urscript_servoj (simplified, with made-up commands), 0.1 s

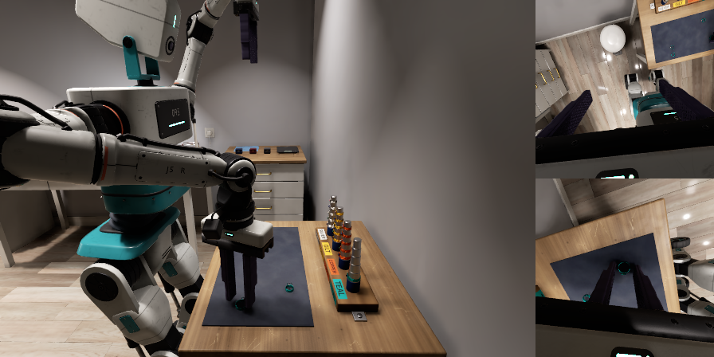R joints 106 68 -121 115 89 -74 154, 395 -333 26, 0 0 -100, -94 33 0, 33. L joints 168 20 -130 70 155 -115 38, 340 180 514, 0 0 -100, 0 -100 0, 128. Torso joints 361. Base. Camera 511 -769 420, -12 94 -31, 99 12 -2
right: servoj([1.8563, 1.1898, -2.1048, 2.0020, 1.5576, -1.2877, 2.6914])
right: rq_move(188)
left: servoj([2.9282, 0.3555, -2.2773, 1.2234, 2.7064, -2.0088, 0.6587])
left: rq_move(0)
set_torso([0.361])
set_base([0.000, 0.000, 0.0000])

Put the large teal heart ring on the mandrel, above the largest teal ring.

right: servoj([1.8371, 1.1797, -2.1189, 1.9917, 1.5425, -1.2590, 2.7030])
right: rq_move(254)
left: servoj([2.9273, 0.3529, -2.2765, 1.2160, 2.7069, -2.0142, 0.6568])
set_torso([0.360])
set_base([0.000, 0.000, -0.0001])
